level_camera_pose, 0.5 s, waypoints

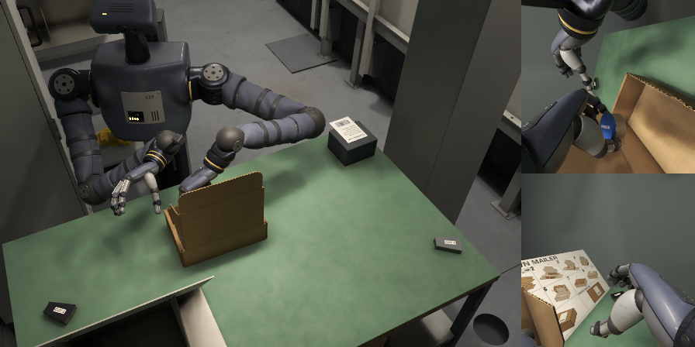R -315 975 829, 13 49 -86, -79 -47 -39, 83, tips 15 -2 124, 21 95 126, 4 96 126, -13 97 122, -27 94 107. L -174 1025 857, 7 87 -50, 99 0 14, 27, tips 15 -17 124, 15 -73 125, 6 -46 62, -10 -42 56, -22 -41 51. Base. Camera 1150, 0 71 70, 100 0 0
R421744457513549414421453461083t500500500i500500500m500500500r500500500l500500500 L457756464507587450599500514027t500500500i500500500m500500500r500500500l500500500 B500500500

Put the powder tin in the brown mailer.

Rl499503498 L459769459508587451599500515011t502474494i503525493 B501500500
